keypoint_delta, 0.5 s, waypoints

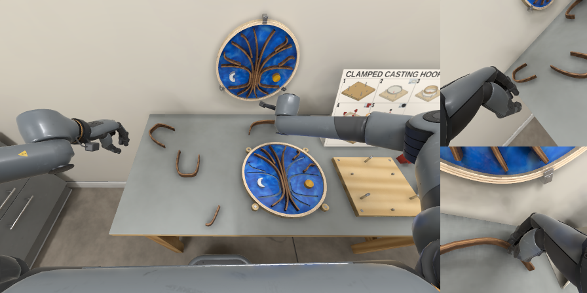R 280 584 569, 4 100 6, 57 -7 82, 0, tips 16 38 123, 24 54 125, 6 54 124, -13 41 58. L -334 476 353, 0 100 0, -25 0 -97, 15, tips 17 -31 124, 25 -62 125, 6 -62 124, -13 -41 67. Base. Camera 610, 0 81 59, 100 0 0

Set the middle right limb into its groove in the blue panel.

R500452468501499504496500497t504528487i499484493m500488493r500500499 L500500501500500495502500504t499500500i501500500r500500500 B500500500
